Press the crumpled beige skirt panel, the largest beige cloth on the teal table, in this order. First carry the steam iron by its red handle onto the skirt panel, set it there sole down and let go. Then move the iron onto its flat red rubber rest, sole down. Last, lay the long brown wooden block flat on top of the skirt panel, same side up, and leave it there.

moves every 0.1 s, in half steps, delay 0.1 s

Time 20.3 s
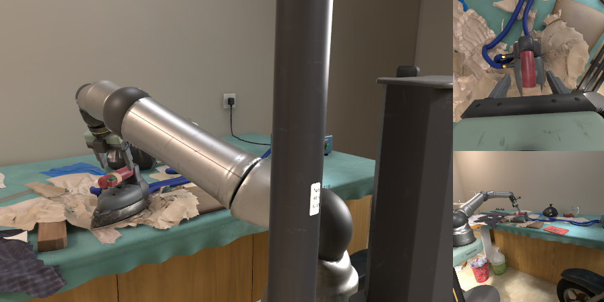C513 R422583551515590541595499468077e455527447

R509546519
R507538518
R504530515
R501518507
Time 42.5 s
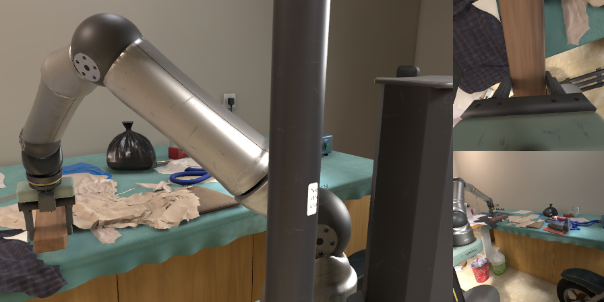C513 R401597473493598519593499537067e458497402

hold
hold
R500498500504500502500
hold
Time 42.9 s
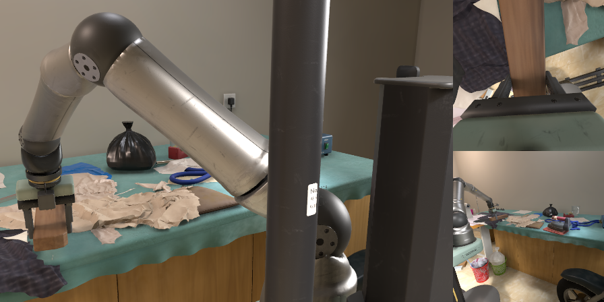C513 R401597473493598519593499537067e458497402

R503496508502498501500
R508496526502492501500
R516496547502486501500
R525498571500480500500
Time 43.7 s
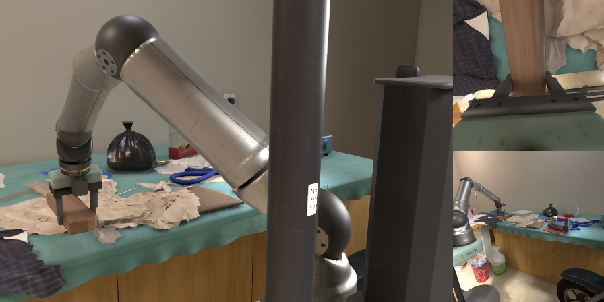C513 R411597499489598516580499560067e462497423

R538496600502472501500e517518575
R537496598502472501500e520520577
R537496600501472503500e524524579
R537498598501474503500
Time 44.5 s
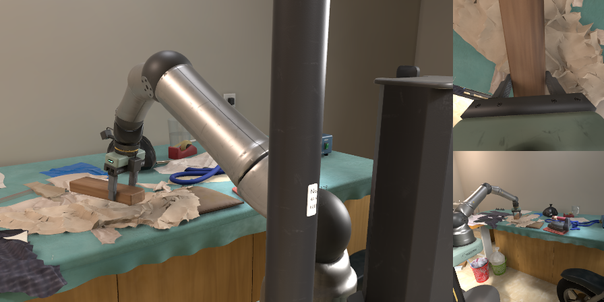C513 R427598542483598509547500588067e473512458

R509556528502492501500
R501552512
R501540503
R501532498
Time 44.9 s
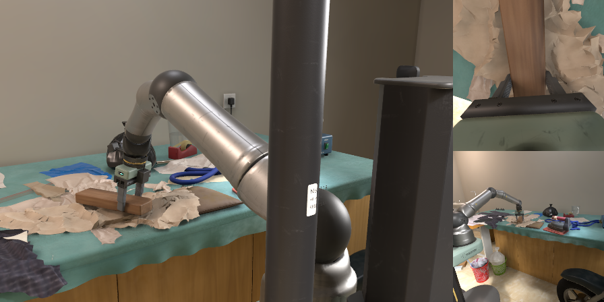C513 R429609546483598509544499590067e473519463

R501520498
hold
R500500500
hold
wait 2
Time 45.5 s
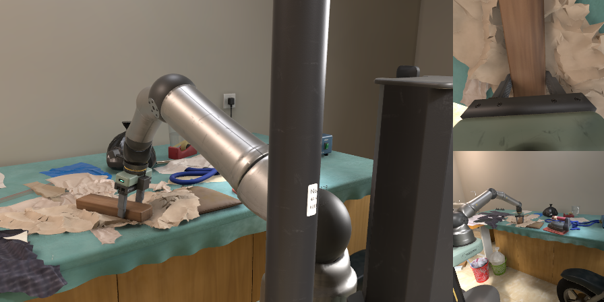C513 R429612546482598509544499590067e473520464

hold
hold
hold
R502500501500500500530
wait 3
R500494500
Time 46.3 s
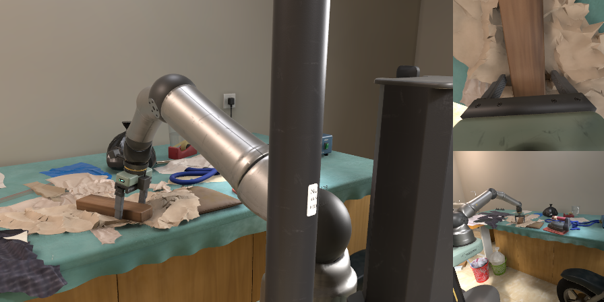C513 R429612546483598509544499590097e473520464

R503480499
R509458495
R512434492
R515418485500500500506
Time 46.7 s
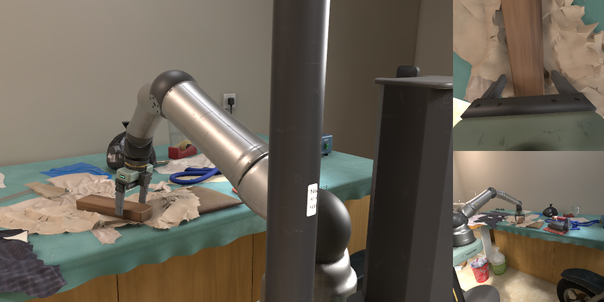C513 R430606545482598509544499590097e475515462

R518410475e514440464
R518410469500500500511e514438458
R517418468e518444460
R516434474e517456468
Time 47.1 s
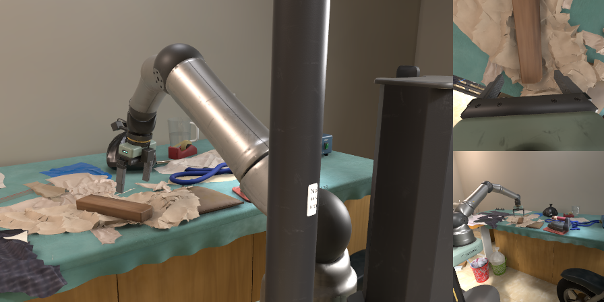C513 R434586540482598510544499590108e478501453

R511454481e512470479
R506474487e506484487
hold
R500498500
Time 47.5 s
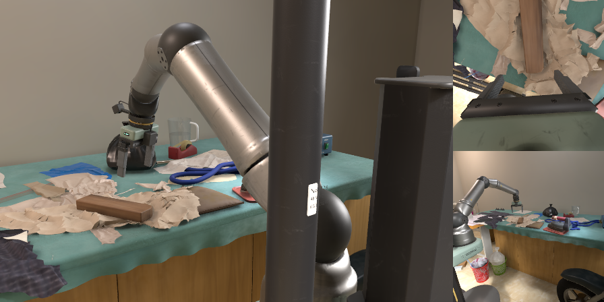C513 R436577536482598510544499590108e480497450

hold
hold
hold
hold
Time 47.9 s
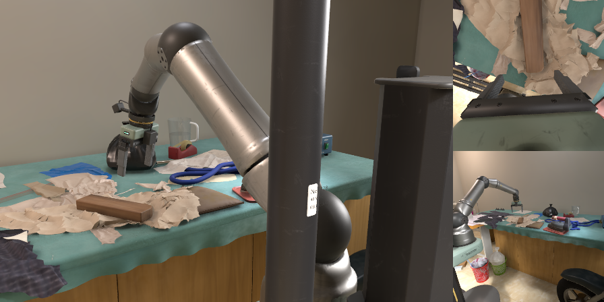C513 R436577536482598510544499590108e480497450

hold
hold
hold
hold
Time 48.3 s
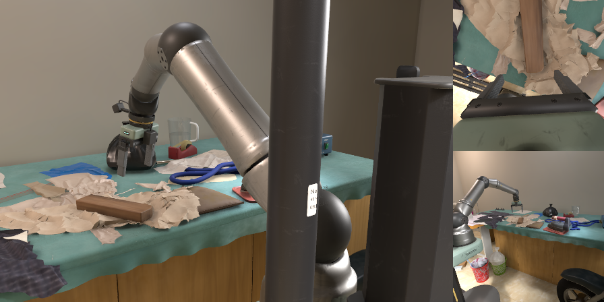C513 R436577536482598510544499590108e480497450

done
